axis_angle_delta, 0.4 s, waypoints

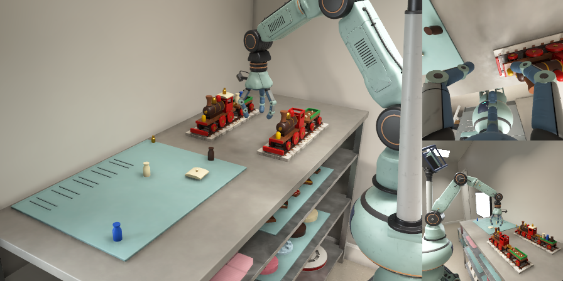R 479 -145 163, -7 1 -100, -70 -71 4, 74, tips 0 -45 146, 39 22 147, -39 22 147. Base. Camera -189 1202 683, 50 -78 -39, -84 -54 1

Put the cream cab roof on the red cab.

position: 4.1 13.4 -5.0; rotation: 0.01 -0.03 1.00 10.7; gripper: 7.4; thumb: 0.0 0.0 0.0; index: 0.0 0.0 0.0; middle: 0.0 0.0 0.0
base: 0.0 0.0 0.0
